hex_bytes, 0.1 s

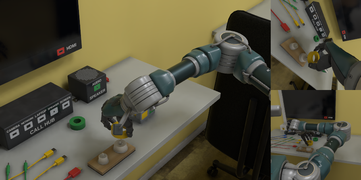R -37 685 865, 20 93 31, -85 0 53, 51, tips 22 18 126, 26 83 126, 3 84 126, -15 128 113, -35 118 91. Base. Camera 773, 0 54 84, 100 0 0

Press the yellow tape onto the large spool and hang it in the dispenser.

81B7FE80E8067EF7FD9F1800800800800800800800800800800800800800800800800800800
